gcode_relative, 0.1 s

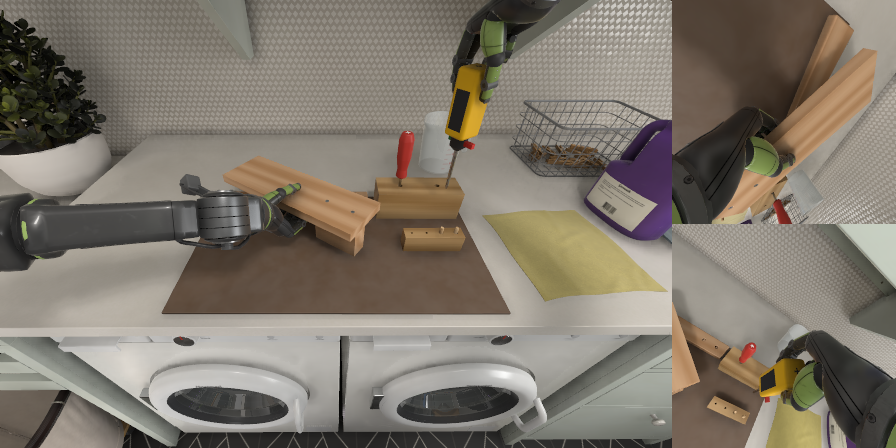R 584 -208 304, 2 6 -100, 100 2 2, 32, tips -4 21 121, 23 64 124, 8 71 125, -11 44 56, -22 42 51. L 596 86 93, 86 -50 2, -12 -18 98, 12, tips 15 -32 125, 21 -60 125, 4 -58 124, -12 -55 120, -27 -56 109. Base. Head 0 41. Camera 110 -1 438, 75 0 -66, 0 -100 0

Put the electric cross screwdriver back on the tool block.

T1 G91 G1 X17.4 Y-4.7 Z-2.6 A0.1 B-0.1 C-3.2 S17.7
T2 G91 G1 X0.0 Y0.0 Z0.0 A0.0 B0.0 C0.0 S0.0
